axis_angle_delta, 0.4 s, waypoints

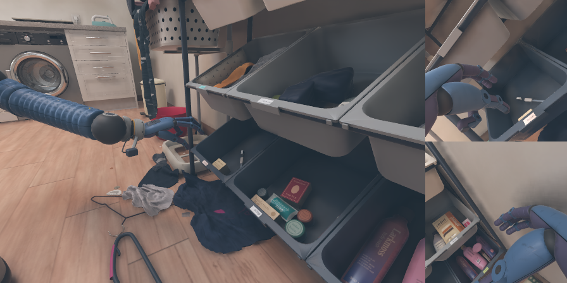R 871 -23 564, 17 91 -37, 97 -22 -10, 116, tips 15 -27 139, 23 111 142, 6 111 142, -11 111 137. L 568 584 273, 43 48 -77, -55 -54 -64, 54, tips 17 -46 143, 23 -114 141, 6 -115 142, -9 -23 72. Camera 835 40 537, -28 88 -38, 96 29 -2

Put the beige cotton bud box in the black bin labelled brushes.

done
